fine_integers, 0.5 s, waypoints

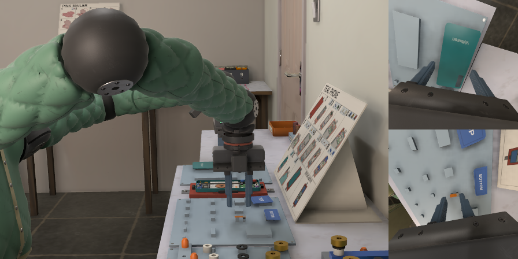R 668 136 873, 0 1 -100, 98 21 0, 30. L 548 596 867, 0 0 -100, -23 97 0, 84. Camera 856 -1073 1269, -23 96 -19, 97 22 -3
66818,13645,87273,-19714,-24422,-72,3000,54809,59564,86746,-3686,31190,18,8405

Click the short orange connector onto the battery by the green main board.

67261,12700,87017,-19731,-24438,-18,3000,54814,59639,86666,-3673,31196,7,8405
